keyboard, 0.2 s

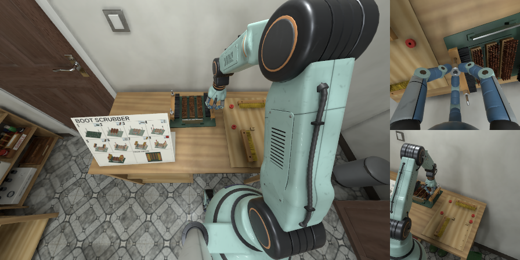R 110 591 470, -1 100 2, -72 -3 70, 17, tips 0 -16 146, 15 7 147, -14 9 146. Base. Head 0 62. Camera 741, 0 88 47, 100 0 0

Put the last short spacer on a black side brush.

> x15
